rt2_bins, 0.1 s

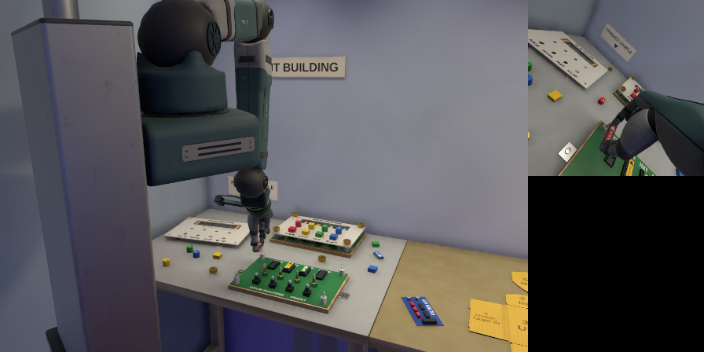R 389 280 75, -3 4 -100, 83 56 0, 20, tips 15 22 124, 15 68 125, 7 45 62. Base. Camera -223 -601 550, 56 79 -26, 81 -58 -1

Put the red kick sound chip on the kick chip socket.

0 133 121 121 128 128 123 243 128 128 128 128 128 128 128 128 128 128 128 128
